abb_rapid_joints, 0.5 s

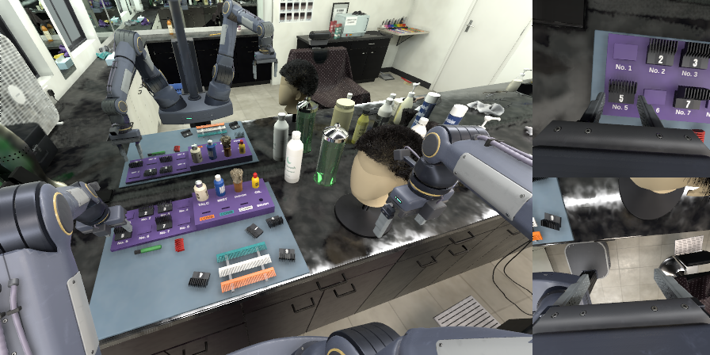R joints 2 -15 -21 107 -24 80 -21, 261 -419 244, 0 0 -100, 0 -100 0, 110. L joints -15 46 -42 82 20 41 -26, 597 313 62, 27 1 -96, 1 -100 0, 54. Torso joints 582. Base. Camera 53 -24 682, 71 -22 -67, -29 -96 0
T_ROB_R: MoveAbsJ [2.1,-15.2,-21.4,106.5,-24.3,80.3,-20.6], vmax, fine, tool0;
T_ROB_R: g_MoveTo 110.0;
T_ROB_L: MoveAbsJ [-15.5,46.2,-41.8,81.8,19.5,40.7,-25.8], vmax, fine, tool0;
T_ROB_L: g_MoveTo 54.4;
Set_torso [581.8];
Set_base [0.0,0.0,0.0];

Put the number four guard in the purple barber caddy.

T_ROB_R: MoveAbsJ [2.1,-15.2,-21.4,106.6,-24.3,80.2,-20.6], vmax, fine, tool0;
T_ROB_L: MoveAbsJ [-43.5,52.2,-66.2,92.0,23.2,46.2,24.6], vmax, fine, tool0;
T_ROB_L: g_MoveTo 64.4;
Set_base [0.1,0.0,0.0];
